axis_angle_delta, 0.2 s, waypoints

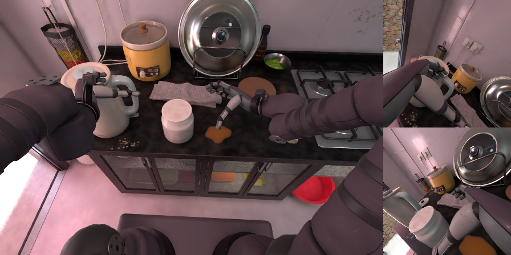R 513 -35 942, -15 88 -45, 98 17 0, 114, tips 15 -48 120, 21 134 123, 4 134 124, -13 134 119, -31 134 100. L 465 229 1076, 77 -43 -47, -49 -87 0, 114, tips 15 24 137, 21 -109 141, 4 -109 141, -13 -110 136, -28 -111 118. Camera 44 3 1467, 59 3 -81, 5 -100 0

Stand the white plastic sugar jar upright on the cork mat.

right position: 0.0 0.2 -0.2; rotation: -0.51 -0.31 -0.80 0.1; thumb: 0.0 0.1 0.0; index: 0.0 -0.1 0.1; middle: 0.0 -0.1 0.1; ring: 0.0 -0.1 0.1; little: 0.1 -0.1 0.2
left position: 0.0 0.0 0.0
